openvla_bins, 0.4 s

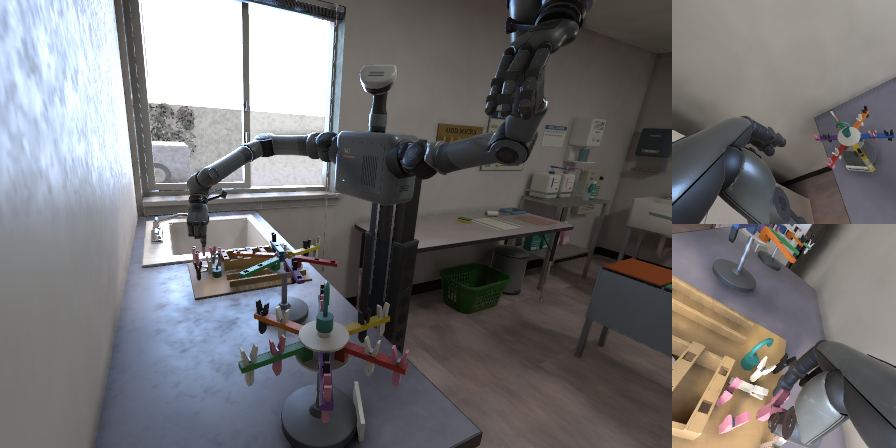R -485 62 1199, -7 96 28, 22 29 -93, 6, tips 16 30 123, 25 61 125, 6 44 65, -13 41 58. L 282 -182 523, -6 96 28, 73 -15 67, 96, tips 17 13 122, 29 -106 123, 6 -107 125, -18 -107 121. Base. Camera 535, 6 -96 -28

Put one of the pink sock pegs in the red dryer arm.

174 77 86 130 101 123 0 128 128 128 128 128 128 128 128 127 128 129 127 128 128 128 128 128 128 255 128 128 128 128 128 128 128 128 128 128 128 128 128 128 128
